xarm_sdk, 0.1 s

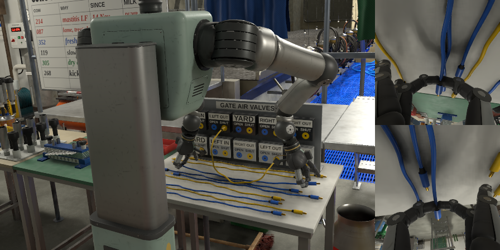R 537 -320 30, 7 -36 -93, 100 1 7, 0, tips 0 -11 127, 23 89 140, 0 6 130, -23 84 142. L 534 236 29, 10 35 -93, -99 4 -9, 1, tips 0 16 128, 23 -94 136, 0 -3 130, -23 -81 144. Base. Camera -842 -633 668, 83 49 -27, 50 -86 -6
right.set_servo_cartesian([536.8, -319.9, 30.3, 175.4, 20.9, 88.9])
right.set_gripper_position(1)
right.move_thumb(0.0, -11.4, 127.1)
right.move_index(23.0, 88.8, 140.2)
right.move_middle(0.0, 6.5, 129.5)
right.move_ring(-23.0, 84.2, 142.5)
left.set_servo_cartesian([534.0, 235.5, 28.7, -174.3, 20.4, -90.5])
left.set_gripper_position(5)
left.move_thumb(0.0, 15.5, 127.5)
left.move_index(23.0, -94.1, 136.2)
left.move_middle(0.0, -2.9, 130.5)
left.move_ring(-23.0, -80.6, 144.0)
base.move(0.0, 0.0, 0.0)

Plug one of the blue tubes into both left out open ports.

right.set_servo_cartesian([502.4, -312.6, 57.4, 175.5, 20.3, 96.4])
right.set_gripper_position(0)
right.move_thumb(0.0, 4.7, 117.1)
right.move_index(23.0, 86.8, 141.1)
right.move_middle(0.0, -19.5, 110.6)
right.move_ring(-23.0, 79.2, 144.5)
left.set_servo_cartesian([500.8, 237.4, 68.0, -173.9, 19.0, -97.4])
left.set_gripper_position(0)
left.move_thumb(0.0, -8.4, 111.4)
left.move_index(23.0, -87.1, 140.2)
left.move_middle(0.0, 30.6, 96.7)
left.move_ring(-23.0, -77.6, 145.0)
base.move(-0.2, 0.0, 0.0)
